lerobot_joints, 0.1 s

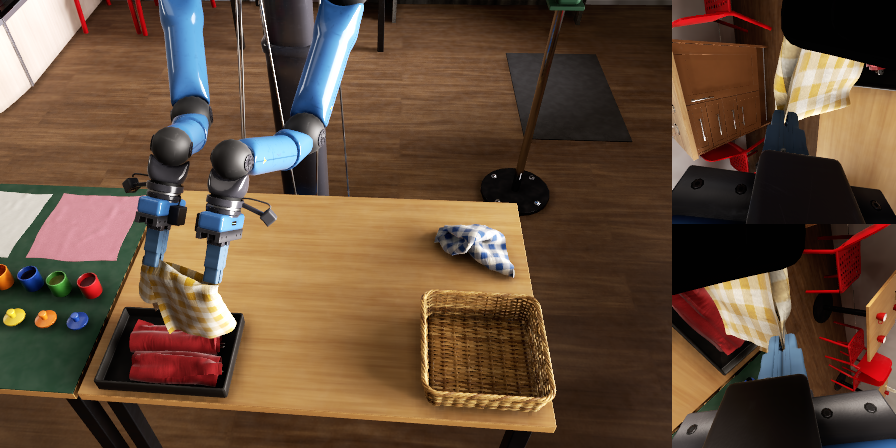R joints -21 45 77 -17 -84 -67, 761 -31 301, 65 -7 -75, 75 -8 66, 4. L joints -11 43 80 -3 -83 -87, 776 99 300, 65 -7 -76, -75 9 -65, 2. Torso joints 682. Base. Camera 1403 511 1156, -67 -18 -72, -22 97 -3
{"right_j1.pos": -20.6, "right_j2.pos": 44.7, "right_j3.pos": 76.9, "right_j4.pos": -17.5, "right_j5.pos": -83.9, "right_j6.pos": -67.4, "right_grip.pos": 5, "left_j1.pos": -10.5, "left_j2.pos": 43.1, "left_j3.pos": 80.2, "left_j4.pos": -3.2, "left_j5.pos": -82.6, "left_j6.pos": -86.5, "left_grip.pos": 3, "t1.pos": 682.3, "forward.pos": 0.0, "left.pos": 0.0, "turn_left.pos": 0.0}

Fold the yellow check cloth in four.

{"right_j1.pos": -20.6, "right_j2.pos": 47.5, "right_j3.pos": 71.7, "right_j4.pos": -18.2, "right_j5.pos": -81.5, "right_j6.pos": -66.0, "right_grip.pos": 6, "left_j1.pos": -9.5, "left_j2.pos": 45.6, "left_j3.pos": 75.5, "left_j4.pos": -1.7, "left_j5.pos": -79.7, "left_j6.pos": -87.6, "left_grip.pos": 6, "t1.pos": 682.3, "forward.pos": 0.0, "left.pos": -0.1, "turn_left.pos": 0.0}
